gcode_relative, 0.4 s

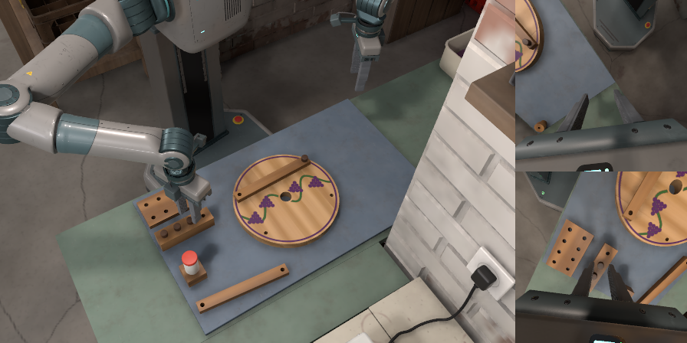R 497 -402 870, 0 0 -100, 97 23 0, 33. L 485 198 934, 0 0 -100, -80 59 0, 61. Base. Camera 1108 -698 1966, -44 37 -81, 65 76 -1

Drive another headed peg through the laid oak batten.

T1 G91 G1 X0.1 Y0.2 Z-0.9
